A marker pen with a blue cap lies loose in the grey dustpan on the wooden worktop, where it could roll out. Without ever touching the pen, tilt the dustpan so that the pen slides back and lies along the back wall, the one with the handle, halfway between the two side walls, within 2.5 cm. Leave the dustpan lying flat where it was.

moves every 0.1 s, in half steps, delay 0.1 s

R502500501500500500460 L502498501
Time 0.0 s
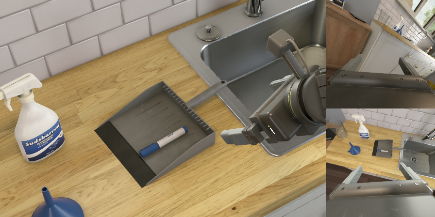C548 R527661391457573553569489571110e618638385 L409779232486507599589458516110e486753192

R498502508499498498460
R491504518498494491460
R477512540494488482500
R463520561492480475460
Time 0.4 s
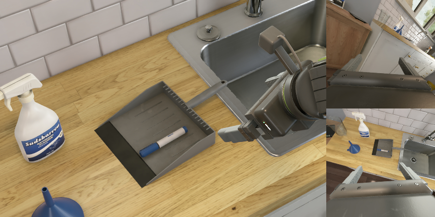C548 R525661393459576551566486574102e615638388 L409779232486507599589457516110e485753192

R456530580489474470460
R456538588487470470472
R460544591487468472500
R466546590486466476500
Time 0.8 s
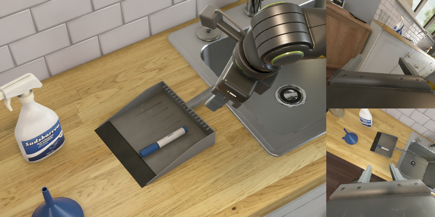C548 R514669411469588535546482587052e599647408 L409779232486507599589457516110e485753192

R472550590485466479500
R476554591484464483500e456556540
R481556590485466488500
R488554584487468493500e455576536
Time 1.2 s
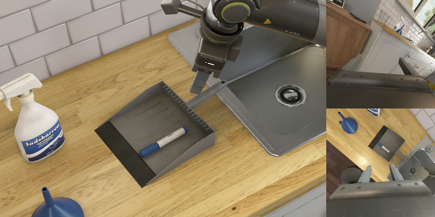C548 R507681431476596515518489598052e586662421 L409779232486507599589457516110e486753192

R494554579488468497500e451586537
R495560581488466499500e459570524
R501564585489464503500e462562519
R503568583490464508500e461560515
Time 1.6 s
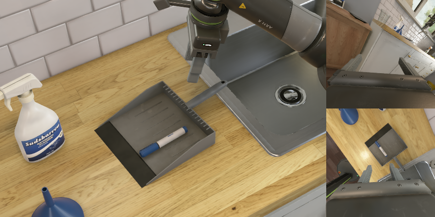C548 R505694450477597498492500600052e577677428 L409779232486507599589457516110e486753192

R505572582491466510500
R508572581493468513500
R511574575494468515500
R515580570497468518500
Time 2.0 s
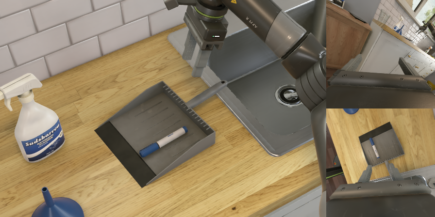C548 R506710469471594483467507594052e569689430 L409779232486507599589457516110e486753192

R517578560499468518500
R519570546500472516500
R515556531502480515500
R511536515503486511500
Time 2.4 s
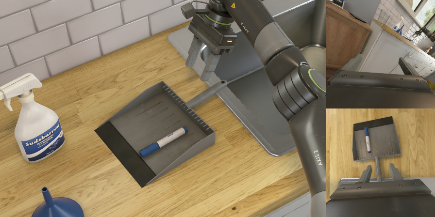C548 R509728481464589473446503584052e559696430 L409779232486507599589457516110e486753191

R509518506503492505500
R504506499
hold
hold
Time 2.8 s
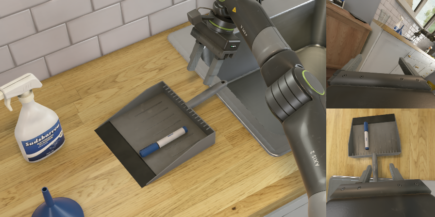C548 R510732483462588472442500581052e555696430 L409779232486507599589457516110e486753191

hold
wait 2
R504494493
hold
hold
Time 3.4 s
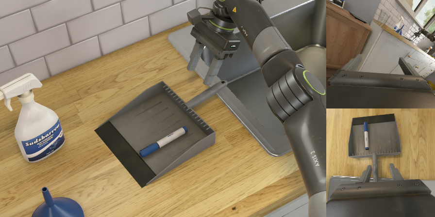C548 R510732482462588473442500581052e556697430 L409779232486507599589457516110e486753191

R503498495
hold
hold
R501502488
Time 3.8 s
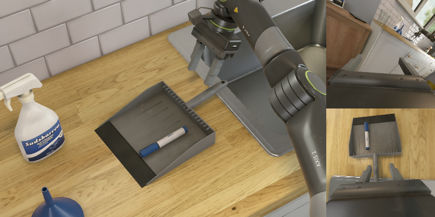C548 R510732482462588473442500581052e557697430 L409779232486507599589457516110e486753191

R498510475
R496528468
R494546467
R489554470
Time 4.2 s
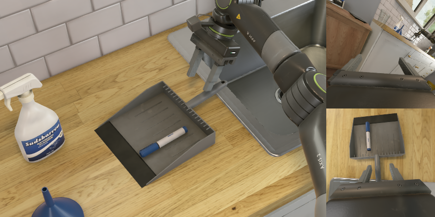C548 R509735478462589473442500581052e565700430 L409779232486507599589457516110e486753192

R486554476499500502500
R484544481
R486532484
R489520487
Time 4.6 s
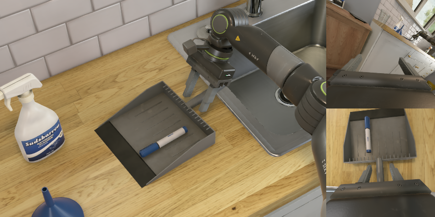C548 R506747474462588473442500581052e570706430 L409779232486507599589457516110e486753192

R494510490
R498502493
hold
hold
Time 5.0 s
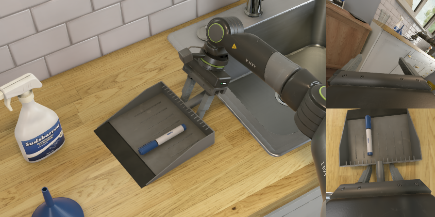C548 R504750472462588473442500581052e570708429 L409779232486507599589457516110e486753192

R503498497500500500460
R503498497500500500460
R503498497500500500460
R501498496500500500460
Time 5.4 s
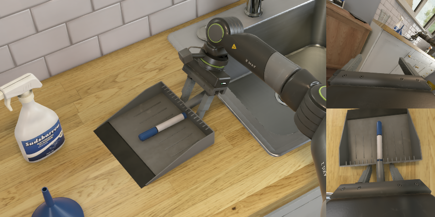C548 R504750472462588473442500581048e570708429 L409779232486507599589457516110e486753192

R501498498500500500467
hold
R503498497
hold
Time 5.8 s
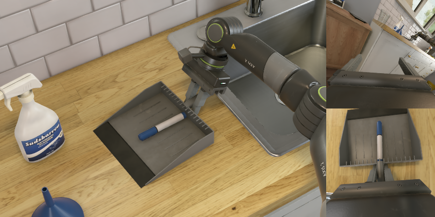C548 R504750472462588473442500581019e570708429 L409779232486507599589457516110e486753192

hold
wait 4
R501492496499502504500
R501486498496504507500
R497478503493508511500
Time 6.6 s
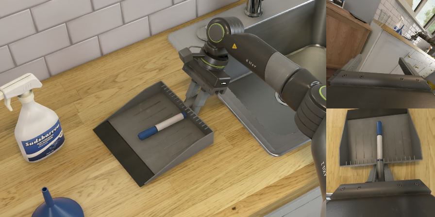C548 R504750472460587472443500582018e570708429 L409779232486507599589457516110e486753192

R492472508493516513500
R490472514492522514500
R490472516492526514500
R487474517494530515500
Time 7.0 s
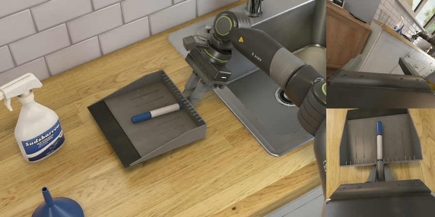C548 R502745475448581473454500589018e572706430 L409779232486507599589457516110e486753192

R489476520496530515500
R489476520496530514500
R488478522496530514500
R488476522496528514500
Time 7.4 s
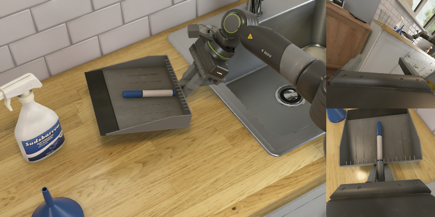C548 R498740480435575484477500597018e577703429 L409779232486507599589457516110e486753192

R491476520496528514500
R491472520498528516500
R491470518497526518500
R493470513489518518500
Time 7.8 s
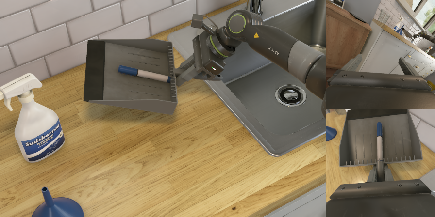C548 R495735486426567498498501600018e581699429 L409779232486507599589457516110e486753192

R495472505481506518500
R499480498476496514500
R502490494475490508500
R501494490476488504500
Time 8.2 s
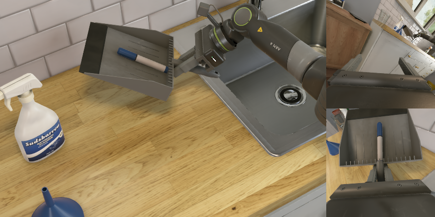C548 R494730487419557491500517599018e579701429 L409779232486507599589457516110e486753192

R501496488479488503500
R501496490487494501500
R502496494498500499500
R506496500511506499500
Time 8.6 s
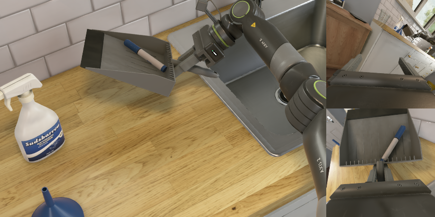C548 R494730486419555478494529595018e566705430 L409779232486507599589457516110e486753192

R506498502519508499500
R504500501524510494500
R503500503528512489500
R504500501527512484500
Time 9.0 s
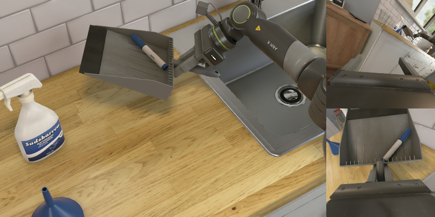C548 R494731487421561492502514599018e576702430 L410779232486507599589458516110e486753191

R504498501523510483500
R504498499515504491500
hold
hold
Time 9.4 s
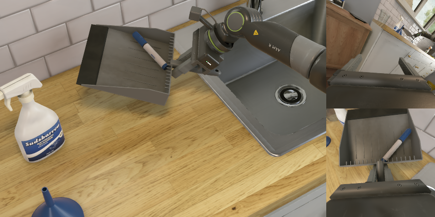C548 R495731488427568506508500600018e583694429 L409779232486507599589457516110e486753192

hold
R501492496501498513500
R499490496502494523500
R499492496506494526500
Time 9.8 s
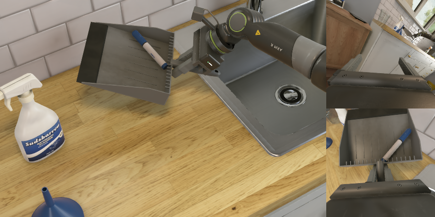C548 R494731488423563505506500600018e584694429 L409779232486507599589457516110e486753192

R499492496506494526500
R499490496510492523500
R501492496515494521500
R502492499523504514500
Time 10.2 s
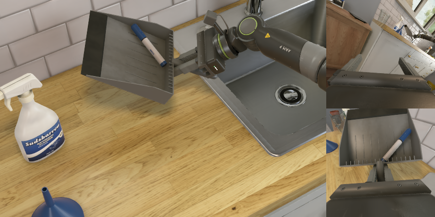C548 R493730488412548504501494600018e586695428 L409779232486507599589457516110e486753192

R503492503528514505500
R504496499516512500500
R503496495
R502494492489492501500
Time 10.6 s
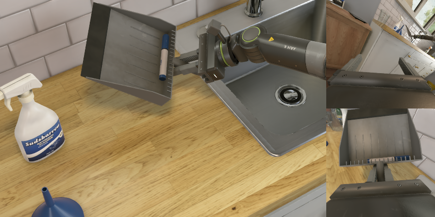C548 R494729489411543516508480598018e589686427 L409779232486507599589457516110e486753192

R503496490479484501500
R504498491475482500500
R503500490476484498500
R501500490484490498500
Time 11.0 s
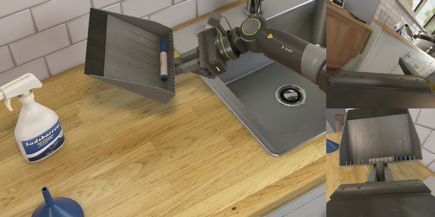C548 R494729488411545499497495600018e587696428 L409779232486507599589458516110e486753192

hold
R503494495
hold
R505496497502500501500
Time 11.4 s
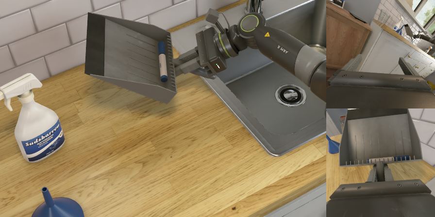C548 R493730487411546495494500600018e583701429 L409779232486507599589457516110e486753192

R504500499507504487500
R504502499513506474500
R507502498514506469500
R508502500515506467500
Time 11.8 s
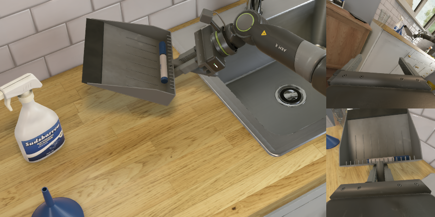C548 R494731488418557500497494600018e584697429 L409779232486507599589457516110e486753192

R508502500517506467500
R508502500518506470500
R507498504525506482500
R505494503528506497500
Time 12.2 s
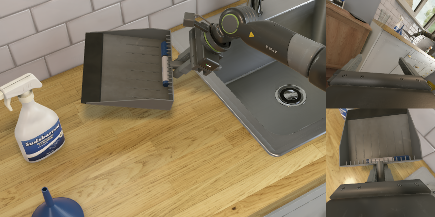C548 R495732489434574513499481598018e583693429 L409779232486507599589457516110e486753192

R505494497506500502500
R504496491477494500500
R503502490465492499500
R501502488465494499500
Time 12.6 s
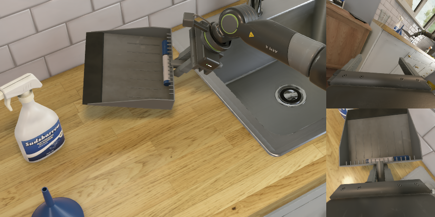C548 R496731489435575510498484599018e583692429 L410779232486507599589457516110e486753192

R501498488480496499500
R502496492494498500500
hold
hold
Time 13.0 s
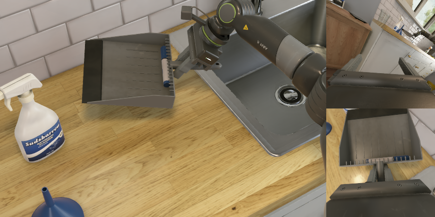C548 R495732488435576499495498600018e575699430 L409779232486507599589457516110e486753192

R502496501512502501500
R501496502522504502500
R504494501524506502500
R504494501524506502500
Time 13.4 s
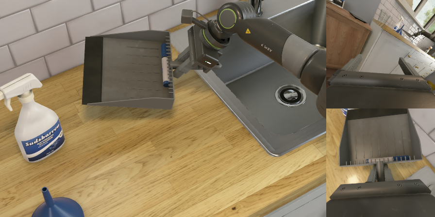C548 R495732488435576508497487599018e579696429 L409779232486507599589457516110e486753192

R503494503528506503500
R503494503528506503500
R503496497508500502500
R504496491482494499500
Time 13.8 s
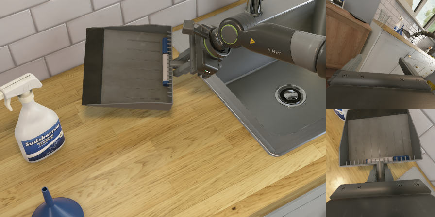C548 R495732490435572525501469595018e585683427 L409779232486507599589457516110e486753192

R504500491467494500500
R503500490465494499500
R501500490475494500500
hold
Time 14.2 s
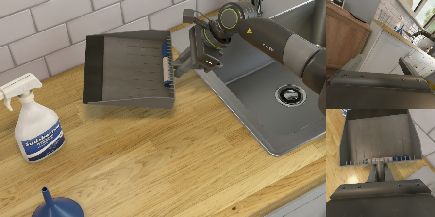C548 R496732488435576504496491600018e580696429 L409779232486507599589457516110e486753192

R502496492500500500500
hold
hold
hold
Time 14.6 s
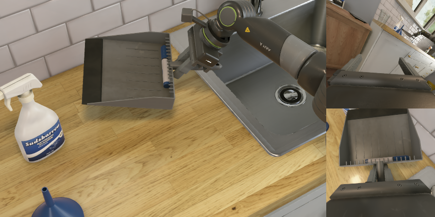C548 R495732488435576503496493600018e577698430 L409779232486507599589457516110e486753191

hold
R504496501510502501500
R503494503520504501500
R504494501524506502500
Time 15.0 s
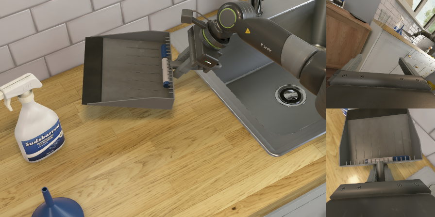C548 R495732488435576507497488599018e579697429 L409779232486507599589457516110e486753191

R504494501524506504500
R504494501524504502500
R504494501524504502500
R502494499520504503500
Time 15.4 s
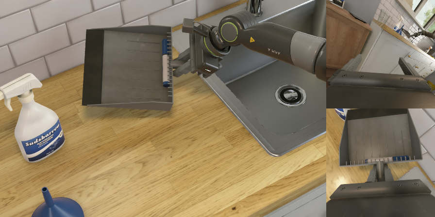C548 R495732490435572524501470595018e585685428 L410779232486507599589457516110e486753192

R503494495502500501500
R506496493484496500500
R506500493473496499500
R504500491469494498500
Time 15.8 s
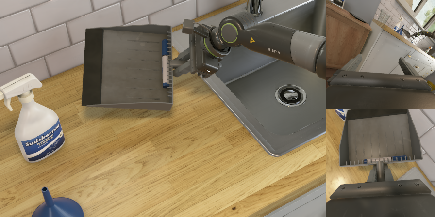C548 R495731489435573521500473596018e585683427 L409779232486507599589457516110e486753192

R501498488467492500500
R501498488467492500500
R501498488475494500500
R501498490488498499500
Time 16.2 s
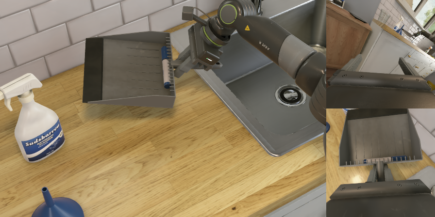C548 R495732488435576499495497600018e576699430 L409779232486507599589457516110e486753192

hold
hold
hold
R506510491501494498500
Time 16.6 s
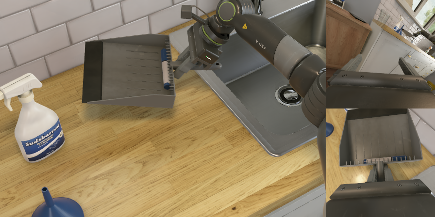C548 R495732487436577496494500600018e573700430 L409779232486507599589457516110e486753191

R508524484502488494500
R513528474502478492500
R517528467502468492500
R520526464502466492500
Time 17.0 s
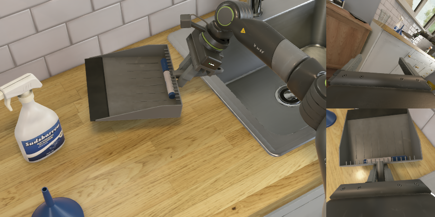C548 R497738484441580489481500598018e572702430 L409779232486507599589457516110e486753192

R520524462502466492500
R520522464502468492500
R519522468503470495500
R516522471503474495500
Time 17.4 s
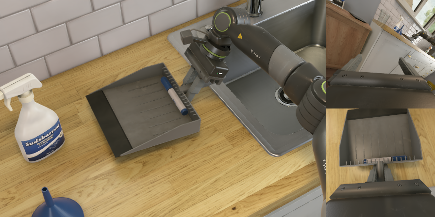C548 R501744476450583476457500590018e571705430 L409779232486507599589457516110e486753192

R514520477504478493500
R511518482504484493500
R507516487503490495500
R506512493503494495500
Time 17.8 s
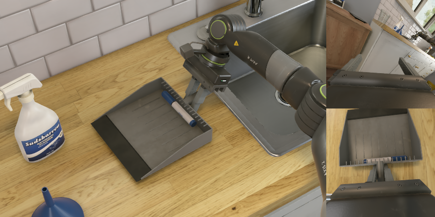C548 R503749472459587472444500583018e570707429 L409779232486507599589457516110e486753192

R505504495503498497500
hold
hold
hold
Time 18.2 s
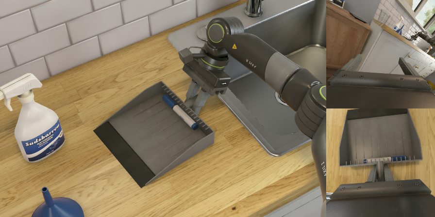C548 R504750472461588473442500582018e571708429 L409779232486507599589457516110e486753192

R501498498500500500534
hold
hold
hold
hold
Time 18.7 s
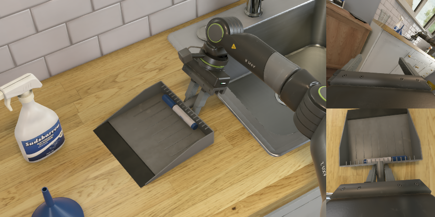C548 R504750472461588473442500582030e570708429 L409779232486507599589457516110e486753192

hold
hold
hold
R506492500500500500540
R514484504500500500540
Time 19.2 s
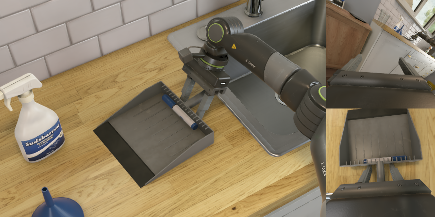C548 R504750472461588472442500582052e570708429 L409779232486507599589457516110e486753192

R522466510502500501540
R531444516502500501540
R534428519500500500540
R531422516500500500535
